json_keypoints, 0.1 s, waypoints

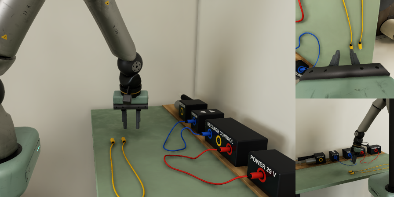R 437 166 859, 5 25 -97, -98 19 0, 32. Camera 296 -704 1160, 22 95 -23, 98 -22 0
{"arm": {"points": [431.4, 135.8, 974.5, 462.7, 161.3, 858.6, 412.1, 170.9, 858.5]}}

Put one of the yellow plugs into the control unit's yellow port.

{"arm": {"points": [414.4, 168.5, 958.3, 440.2, 199.9, 842.5, 388.6, 200.3, 842.6]}}
